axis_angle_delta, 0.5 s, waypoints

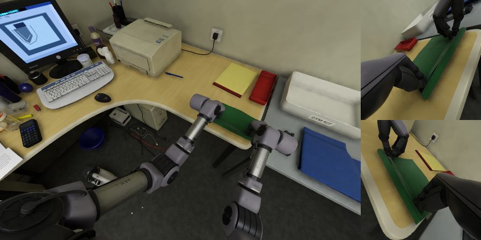R 686 -96 20, 10 6 -99, 84 53 12, 0, tips 14 39 125, 21 51 126, 5 51 126, -11 47 122, -28 48 109. L 685 94 21, 10 -6 -99, -85 52 -12, 0, tips 14 -42 125, 21 -53 126, 5 -52 126, -11 -47 122, -28 -49 110. Base. Camera 217 37 676, 44 29 -85, 55 -84 0

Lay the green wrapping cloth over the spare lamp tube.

right position: 0.5 0.2 0.3; rotation: 0.54 -0.84 0.00 1.5; gripper: 2.6; thumb: 0.1 -1.3 -0.1; index: 0.1 1.7 -0.1; middle: 0.0 1.6 0.0; ring: -0.2 1.9 -0.1; little: -0.3 1.7 0.1
left position: 0.5 -0.1 0.2; rotation: -0.61 -0.79 0.01 1.6; gripper: 2.6; thumb: 0.1 1.5 -0.1; index: 0.1 -1.4 -0.1; middle: 0.0 -1.5 -0.1; ring: -0.2 -1.8 -0.1; little: -0.4 -1.7 0.0
base: 0.0 0.0 0.0
